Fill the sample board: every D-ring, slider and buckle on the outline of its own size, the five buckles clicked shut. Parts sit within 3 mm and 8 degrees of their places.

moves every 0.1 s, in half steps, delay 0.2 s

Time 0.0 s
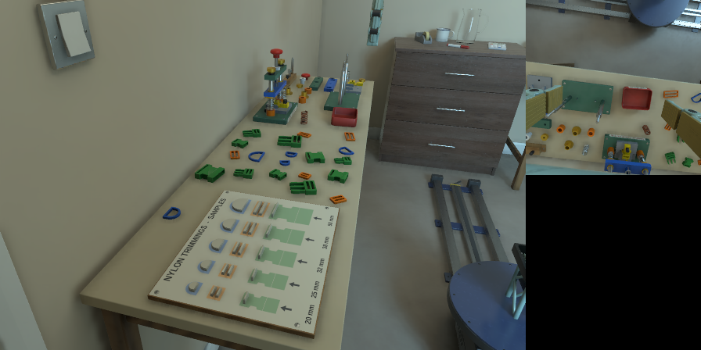C529 R592559589500600500473500404176e641374550

hold
R500486500
R500464500
R499450496
R496454491500498500479
R488468474
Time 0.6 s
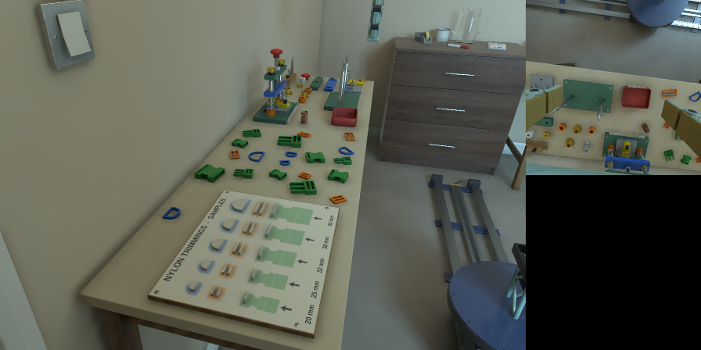C529 R592554589500600500473500404176e643372548

R482478455500494498466
R474488434500492498500
R465496415500490500466
R461500406498488500500
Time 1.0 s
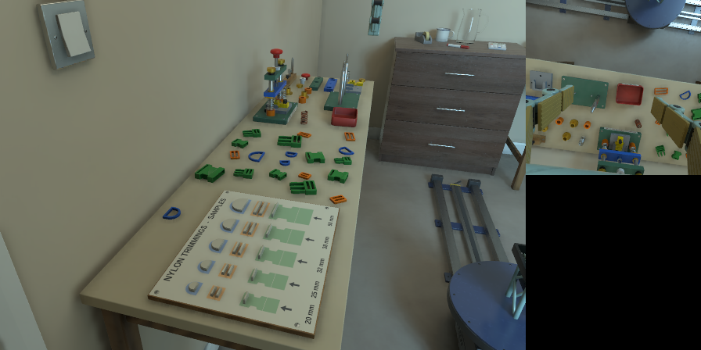C529 R589547582500600500476500403139e646368542

R461500404498488500466
R459500404498488500500
R461500404496488501467
R461504404496488501500
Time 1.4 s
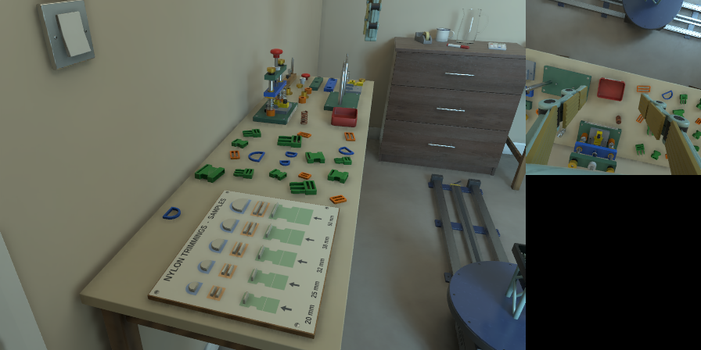C529 R581547563501600502484502401095e641366531

R462508408496490501500
R465512415497494503500
R471516431497496503500
R481518451
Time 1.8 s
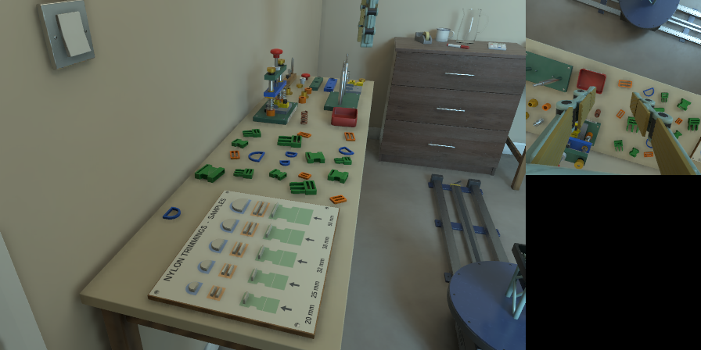C529 R573548543501600502491502400069e636366519

R487516470
R493510485
hold
hold
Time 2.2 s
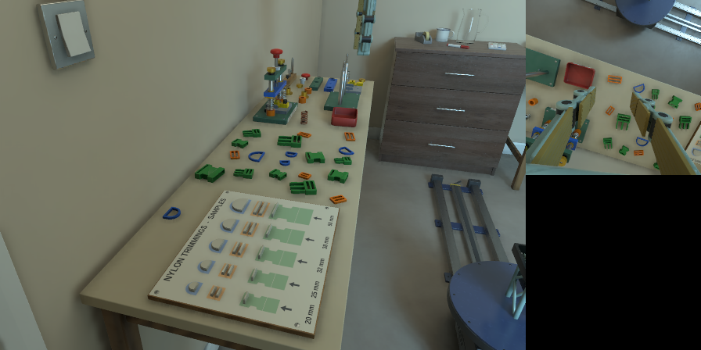C529 R570551533500600501493501400069e632368514

hold
hold
R500502500
R500510500e500510500
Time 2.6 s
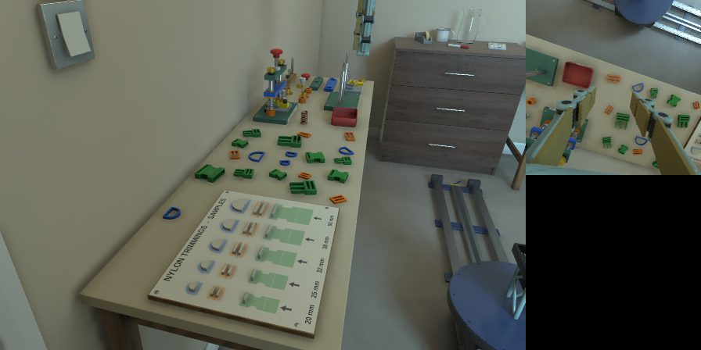C529 R569551533500600500493500400069e631368514

R500520500e500522500
R500530500e500532500
R500538500e498538500
R500548500e494544501
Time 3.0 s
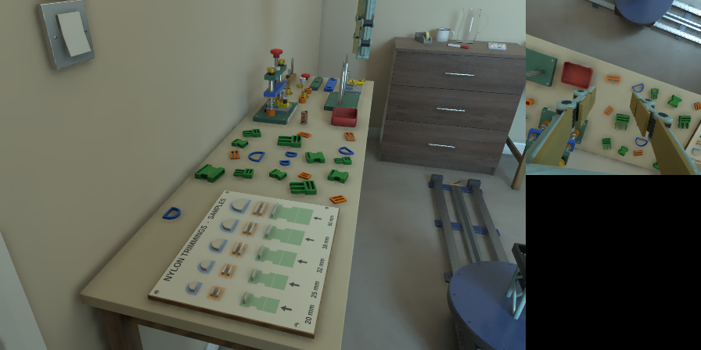C529 R569555533500600500493500400069e631370514

R500550500e492546502
R500544500e496544501
R500540500e500540500
R500540500e500542500
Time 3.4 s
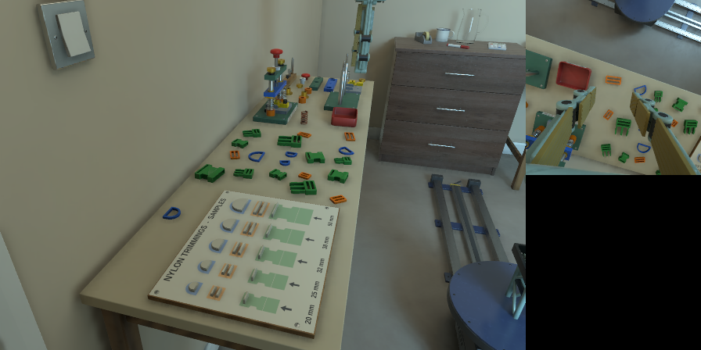C529 R569564533500600500493500400069e630379514

R500540500e502540500
R500540500e500542500
R500540500e502540500
R500542500e500542500
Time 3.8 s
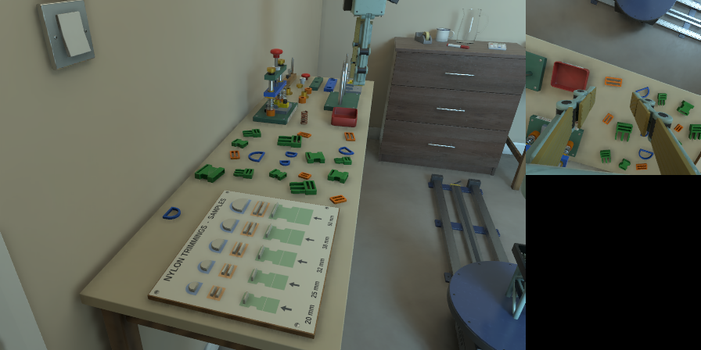C529 R569573533500600500493500400069e630388514

R502540500e500542500
R500538500e502540500
R500542500e500542500
R500544500e498544500
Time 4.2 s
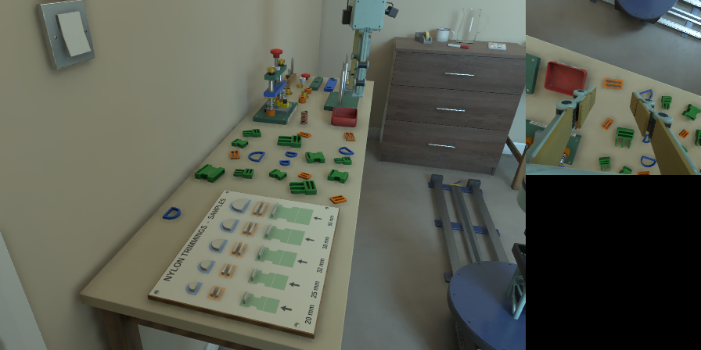C529 R569582533500600500493500400069e630396514

R500542500e500542500
R500540500e500542500
R500540500e500542500
R500540500e500542500
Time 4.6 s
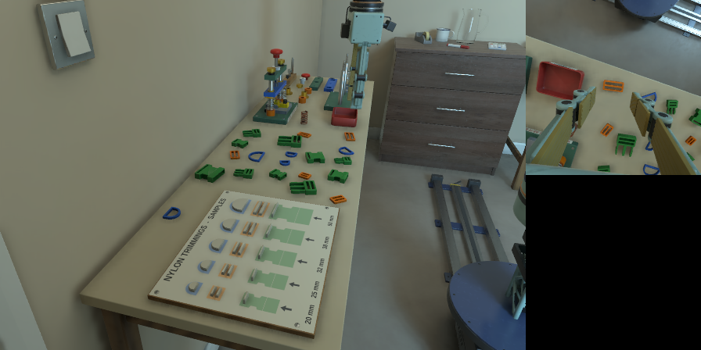C529 R569591533500600500493500400069e630405514

R500540500e500542500
R500542500e500542500
R500542500e500542500
R500540500e500542500
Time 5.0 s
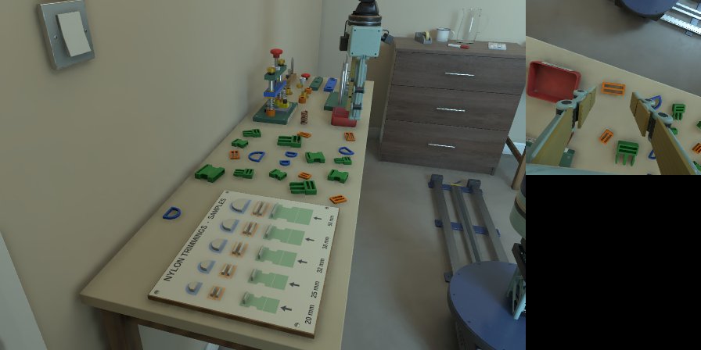C529 R569599533500600500493500400069e630414514

R500538500e502540500
R500532500e506536499
R500522500e510530498
R500512500e506518499
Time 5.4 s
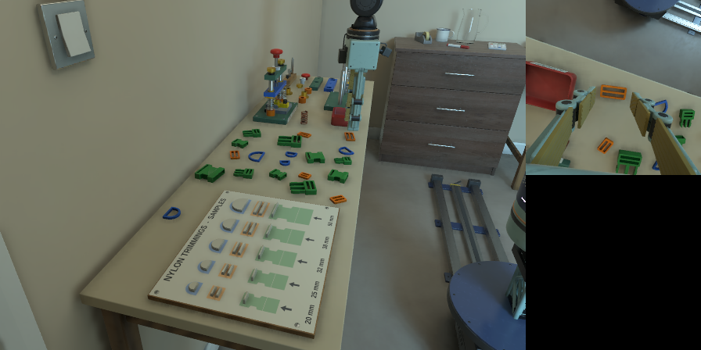C529 R569608533500600500493500400069e630423514

hold
hold
hold
hold
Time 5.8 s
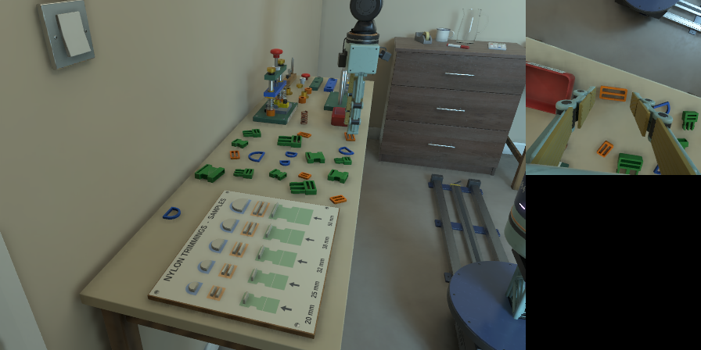C529 R569610533500600500493500400069e632426514

hold
R500514500
R500526500
R500532500
R502526500
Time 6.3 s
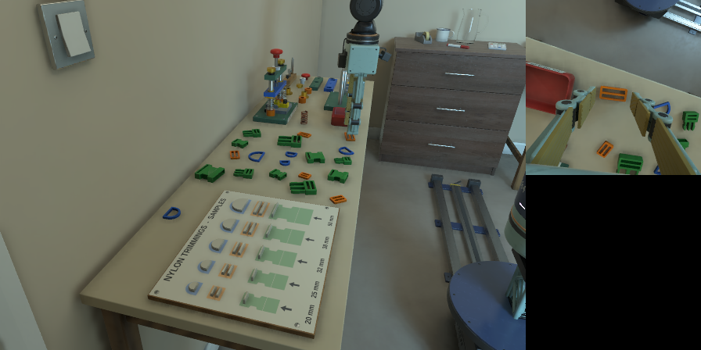C529 R569611533500600500493500400069e631427514

R500518500
R500510500
hold
hold
